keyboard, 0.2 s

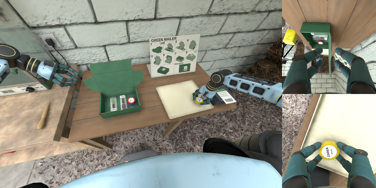R 411 560 354, 0 100 0, -69 0 73, 35, tips 19 -25 130, 19 26 131, -19 25 131, -19 -25 131. L -359 362 362, 69 71 17, -23 0 97, 30, tips 18 23 131, 19 -23 131, -19 -23 131, -19 23 131. Base. Head -12 54. Camera 593, 0 81 58, 100 0 0

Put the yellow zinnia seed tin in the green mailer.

R> a19 r31 s1 e2 x15
